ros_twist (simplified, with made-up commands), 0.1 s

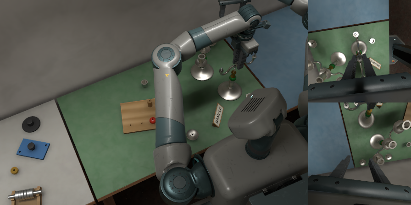R 701 -297 245, 0 0 -100, 28 96 0, 67. L 510 -236 200, 0 0 -100, -100 -6 0, 23. Base. Camera -280 407 1388, 53 -17 -83, -38 -92 -5

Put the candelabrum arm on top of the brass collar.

right_twist: {linear: {x: 0.000, y: 0.000, z: 0.000}, angular: {x: 0.00, y: 0.00, z: 0.00}}
right_gripper: {position: 0.067}
left_twist: {linear: {x: 0.007, y: 0.013, z: -0.022}, angular: {x: 0.00, y: 0.00, z: 0.00}}
left_gripper: {position: 0.000}
cmd_vel: {linear: {x: 0.000, y: 0.000}, angular: {z: 0.00}}
